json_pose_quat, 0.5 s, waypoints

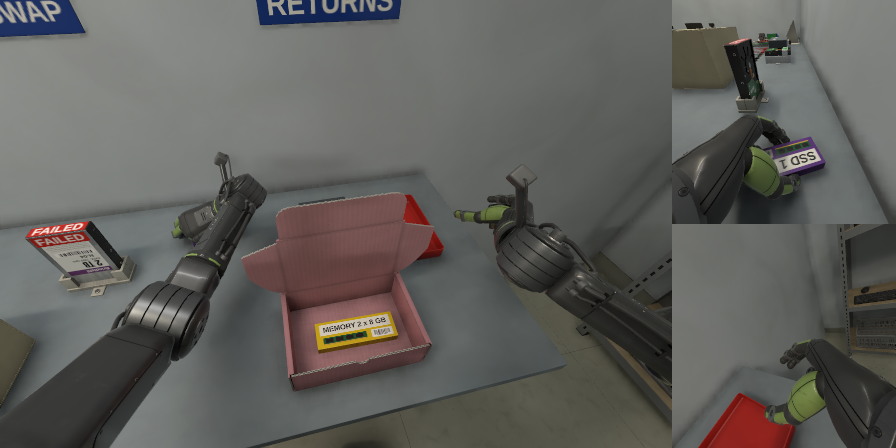R 522 -307 164, 80 28 -53, 33 -94 0, 67, tips 15 6 125, 24 88 125, 6 88 125, -10 40 66, -21 39 59. L 652 319 17, 47 33 -82, 49 -87 -7, 47, tips 16 -16 124, 24 -78 125, 7 -78 125, -10 -41 59, -21 -39 53. Base. Head -3 44. Camera 104 -6 543, 72 -4 -70, -5 -100 0
{"right": {"position": [0.522, -0.307, 0.164], "rotation": [0.081, -0.862, -0.148, -0.478], "gripper": 0.067, "thumb": [0.015, 0.006, 0.125], "index": [0.024, 0.088, 0.125], "middle": [0.006, 0.088, 0.125], "ring": [-0.010, 0.040, 0.066], "little": [-0.021, 0.039, 0.059]}, "left": {"position": [0.652, 0.319, 0.017], "rotation": [0.110, -0.925, -0.233, -0.279], "gripper": 0.047, "thumb": [0.016, -0.016, 0.124], "index": [0.024, -0.078, 0.125], "middle": [0.007, -0.078, 0.125], "ring": [-0.010, -0.041, 0.059], "little": [-0.021, -0.039, 0.053]}, "base": [0.000, 0.000, 0.000], "head": [-0.051, 0.769]}

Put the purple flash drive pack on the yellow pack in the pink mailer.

{"right": {"rotation": [0.081, -0.862, -0.149, -0.478], "gripper": 0.068, "thumb": [0.015, 0.005, 0.125], "ring": [-0.010, 0.040, 0.067]}, "left": {"position": [0.641, 0.318, 0.075], "rotation": [0.094, -0.928, -0.200, -0.300], "gripper": 0.032, "thumb": [0.016, -0.028, 0.122], "index": [0.023, -0.070, 0.124], "middle": [0.006, -0.072, 0.124], "ring": [-0.010, -0.042, 0.056], "little": [-0.021, -0.041, 0.051]}}
